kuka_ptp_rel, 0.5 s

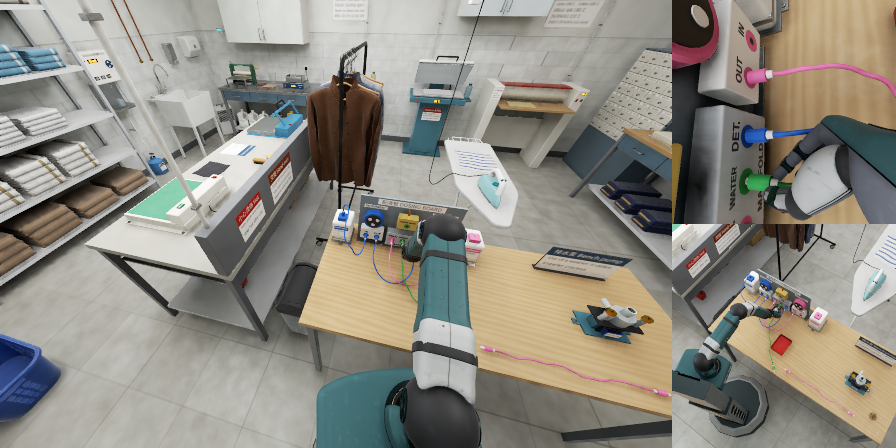R joints 19 68 85 -11 130, 719 -211 881, 90 17 -39, -24 -56 -79, 3, tips 15 34 124, 16 58 126, 6 44 73. Torso joints 769. Base. Camera 22 167 1726, 72 -5 -69, -7 -100 0

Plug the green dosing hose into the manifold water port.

GRIP(0.0)
SET_thumb({thumb_x 1.7, thumb_y 16.6, thumb_z -6.0})
SET_index({index_x 3.9, index_y -18.3, index_z -7.6})
SET_middle({middle_x 0.0, middle_y -1.0, middle_z -2.9})
